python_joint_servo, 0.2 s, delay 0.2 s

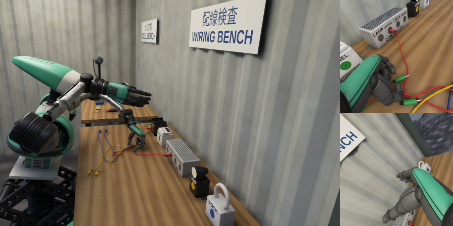R joints 14 111 51 141 68 -87 163, 445 -236 406, 92 34 -21, 33 -94 -8, 96, tips 15 -12 123, 21 106 124, 4 106 125, -13 107 122, -28 104 102. L joints 115 52 -111 116 -85 33 -146, 472 23 16, -24 -34 -91, -81 58 0, 14, tips 17 -27 106, 17 -68 108, 7 -44 74, -10 -40 66, -22 -39 59. Torso joints 176. Base. Camera 242 -1192 625, 32 90 -30, 95 -32 5
right.servo_j([0.244, 1.929, 0.890, 2.453, 1.191, -1.512, 2.853])
right.gripper.move(0.096)
right.move_thumb(0.015, -0.012, 0.123)
right.move_index(0.021, 0.106, 0.124)
right.move_middle(0.004, 0.106, 0.125)
right.move_ring(-0.013, 0.107, 0.122)
right.move_little(-0.028, 0.104, 0.102)
left.servo_j([2.004, 0.902, -1.935, 2.028, -1.485, 0.577, -2.552])
left.gripper.move(0.014)
left.move_thumb(0.017, -0.027, 0.106)
left.move_index(0.017, -0.068, 0.108)
left.move_middle(0.007, -0.044, 0.074)
left.move_ring(-0.010, -0.040, 0.066)
left.move_little(-0.022, -0.039, 0.059)
torso.move(0.176)
base.move(0.000, 0.000, 0.000)

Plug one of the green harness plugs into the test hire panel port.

right.servo_j([0.241, 1.929, 0.888, 2.454, 1.189, -1.510, 2.855])
left.servo_j([1.991, 0.871, -1.988, 2.020, -1.569, 0.516, -2.474])
left.move_thumb(0.017, -0.026, 0.106)
left.move_ring(-0.010, -0.040, 0.065)
left.move_little(-0.021, -0.038, 0.059)
